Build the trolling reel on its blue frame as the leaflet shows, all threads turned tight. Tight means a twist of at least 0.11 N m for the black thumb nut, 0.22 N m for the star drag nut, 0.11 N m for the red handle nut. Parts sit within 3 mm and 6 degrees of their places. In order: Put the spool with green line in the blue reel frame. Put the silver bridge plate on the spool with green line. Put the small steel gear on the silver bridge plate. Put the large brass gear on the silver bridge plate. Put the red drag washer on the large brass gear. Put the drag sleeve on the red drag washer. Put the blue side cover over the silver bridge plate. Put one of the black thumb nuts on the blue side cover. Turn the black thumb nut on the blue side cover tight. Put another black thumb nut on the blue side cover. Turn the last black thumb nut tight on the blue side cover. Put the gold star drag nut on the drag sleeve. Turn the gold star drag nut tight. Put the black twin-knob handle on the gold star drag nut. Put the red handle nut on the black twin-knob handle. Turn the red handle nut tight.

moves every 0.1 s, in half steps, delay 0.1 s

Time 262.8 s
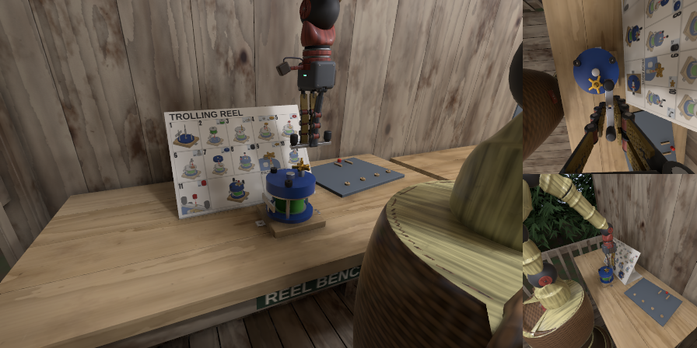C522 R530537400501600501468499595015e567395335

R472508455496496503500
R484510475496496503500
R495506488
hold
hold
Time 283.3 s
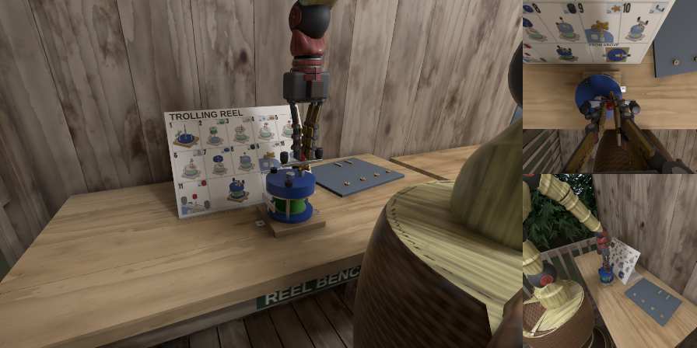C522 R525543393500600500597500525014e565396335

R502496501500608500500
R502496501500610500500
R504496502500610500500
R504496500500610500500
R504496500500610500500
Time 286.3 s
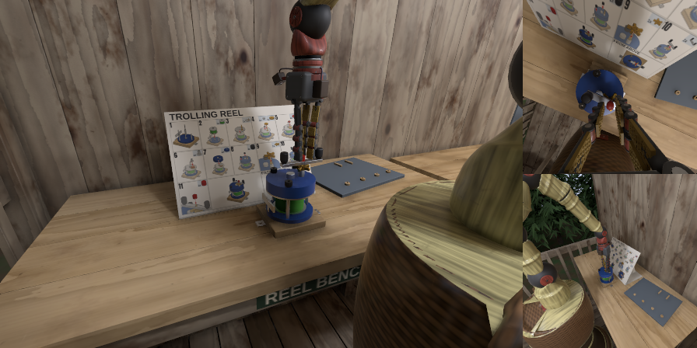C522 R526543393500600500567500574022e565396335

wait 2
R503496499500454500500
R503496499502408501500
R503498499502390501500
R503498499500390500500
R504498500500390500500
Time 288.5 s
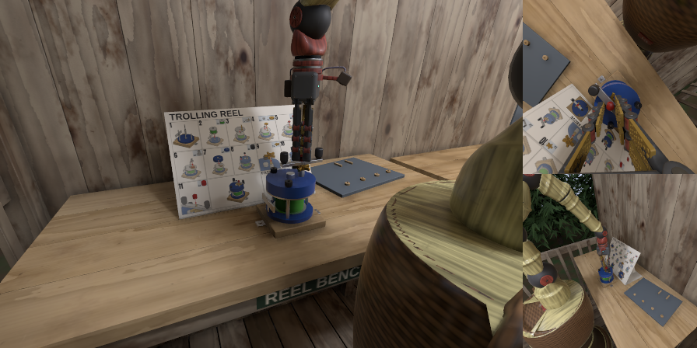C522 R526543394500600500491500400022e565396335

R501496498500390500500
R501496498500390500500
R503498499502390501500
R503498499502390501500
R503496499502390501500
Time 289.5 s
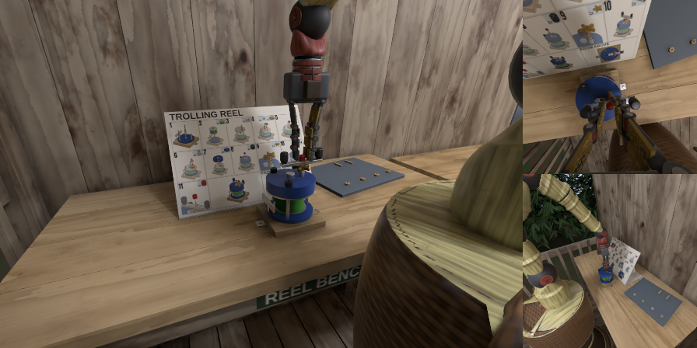C522 R526543393500600500594500535015e565397335

R503496499500496500500
hold
hold
hold
R502496501500546500500
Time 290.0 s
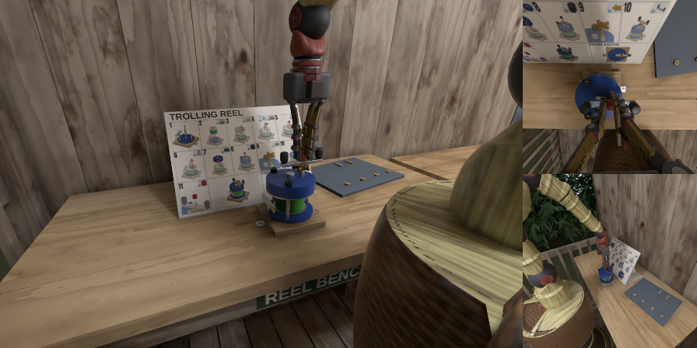C522 R525543393500600499592500539014e565397335

R502496501500594500500
R502496501500610500500
R502496501500610500500
R504496502500610500500
R504496502500610500500
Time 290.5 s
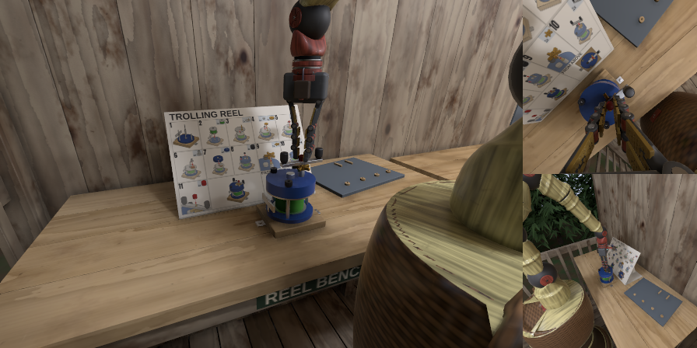C522 R525543394500600500584500446014e565397335

R504496500500610500500
R504496500500610500500
R504496500498610499500
R504496500498610499500
R504496500498610499500
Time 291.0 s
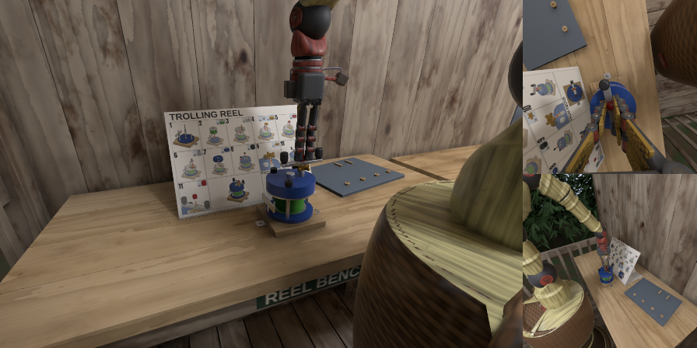C522 R525543394500600500496500400014e565397335

R505496498498610499500
R505496498500610500500
R505496498499610502500
R505496498499610502500
R505496498497610501500
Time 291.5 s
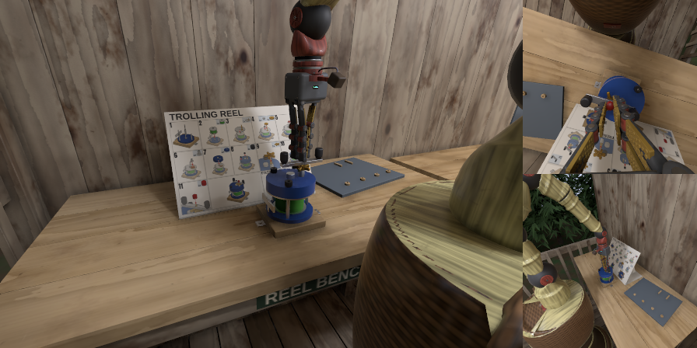C522 R526543394500600501412500453014e565396335

R504496497498610499500
R504496497498610499500
R504496497499610502500
R504496497499610502500
R504496497499610502500
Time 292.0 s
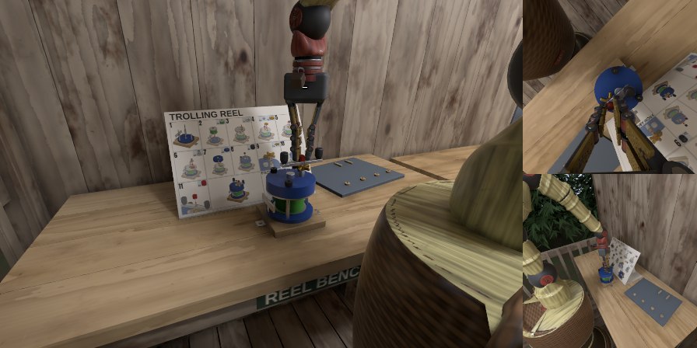C522 R526543394500600500415500553014e565396335

R504496497500610500500
R504496497500612500500
R503496499500612500500
R503496499499610502500
R503496499499610502510
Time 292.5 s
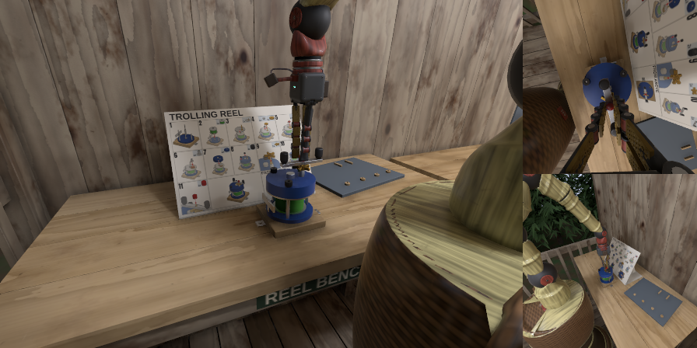C522 R526543393500600500503500600013e565396335

R503496499498610499508
R503496499498602499500
R503496499500564500500
hold
hold
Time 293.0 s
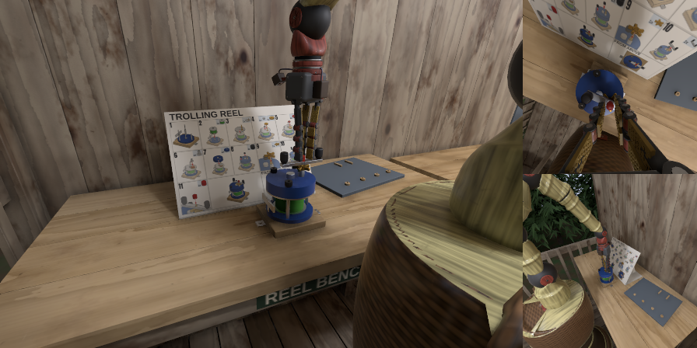C522 R526543393500600500567500574022e565396335

R503498499500500500500
hold
hold
R503496499500456500500
R503496499500412500500
R503498499502396501500
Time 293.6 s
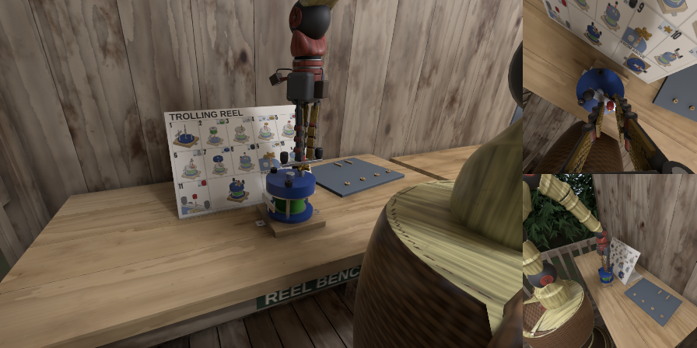C522 R526543393501600500540500592022e565396335

R503498499502396501500
R504496500500396500500
R504496500500396500500
R504498500500396500500
R503498499500394500500
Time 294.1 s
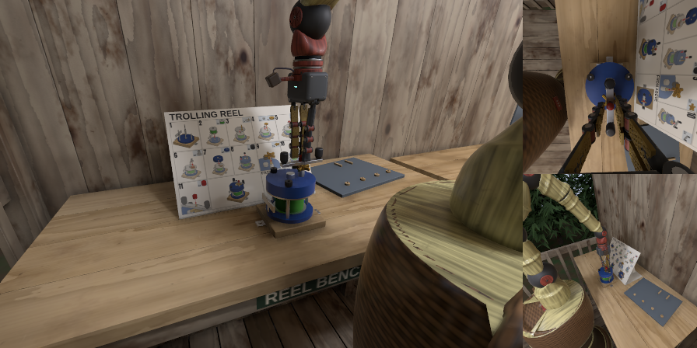C522 R526543393500600500445500584022e565396335

R503496499500394500500
R503496499500396500500
R504498500500396500500
R504498502500396500500
R502498501500396500500
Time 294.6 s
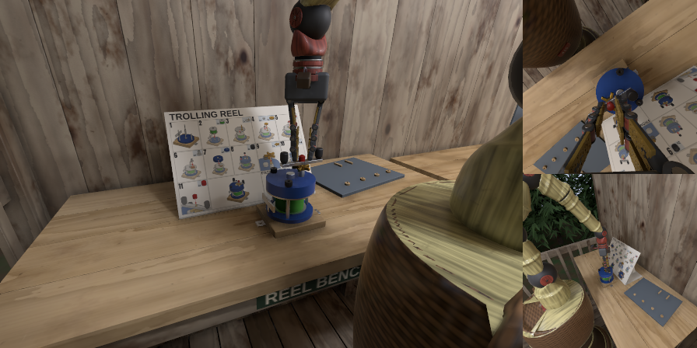C522 R526543394501600500400501500022e565396335

R503496499500396500500
R503496499502396501500
R503496499501396503485
R503498499500396500500
R502498501500402500500
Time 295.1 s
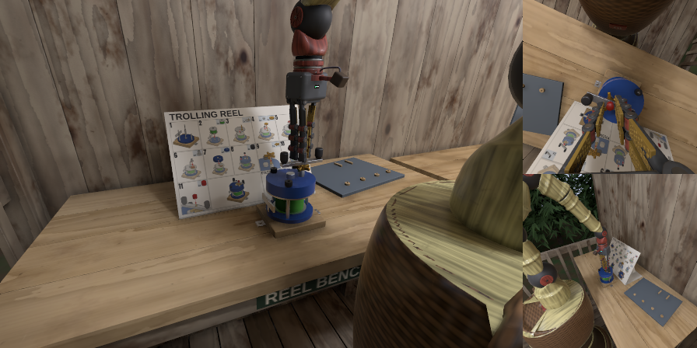C522 R526543394500600500445500417022e565396335

R502498501500438500500
hold
hold
hold
hold
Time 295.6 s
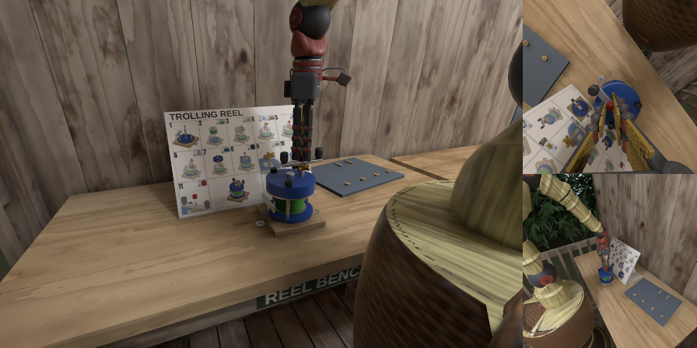C522 R526543394500600500469500405014e565397336

hold
R503496499500542500500
R504496500500586500500
R504496500500602500500
R504496500500602500500
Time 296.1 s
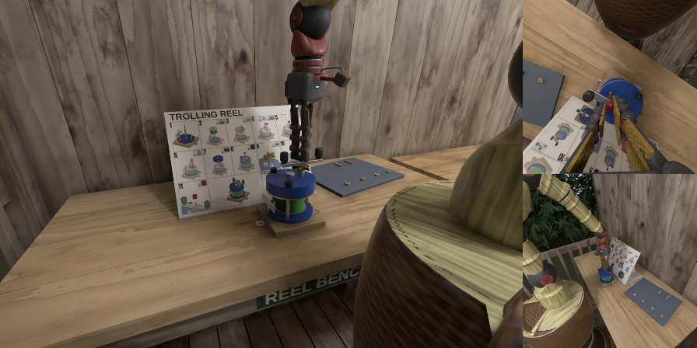C522 R526543394500600500427500432013e565396335

R504496500500602500500
R504496500500604500500
R505496498500604500500
R504496497500602500500
R504496497498602499500
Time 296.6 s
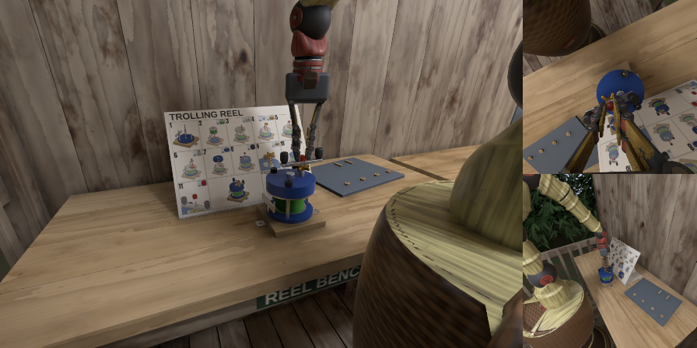C522 R526543393500600500403500522013e565396335

R504496497497604501500
R504496497499604502500
R504496497500602500500
R504496497500604500500
R504496497498604499500
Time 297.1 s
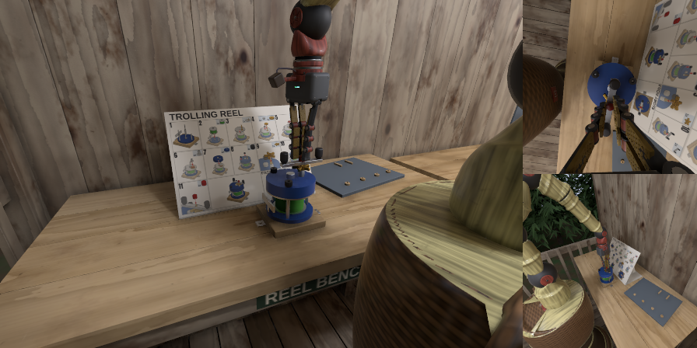C522 R526543393500600500464500593013e565396335

R503496499498604499500
R503496499500604500500
R503496499500604500500
R503496499500598500500
R503494499500562500500
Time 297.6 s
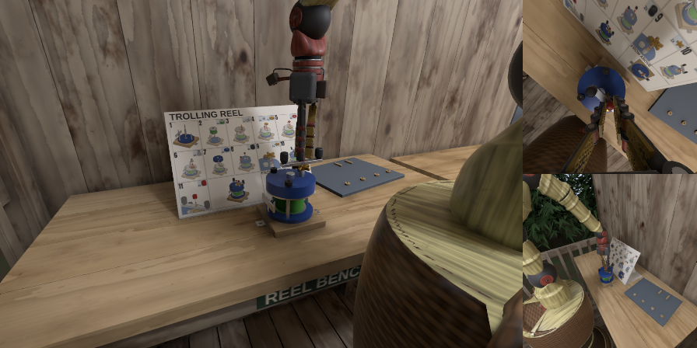C522 R525543393500600500555500584014e565396335

R504492497500522500500
hold
hold
R504492497500500500510
R504492497500500500508
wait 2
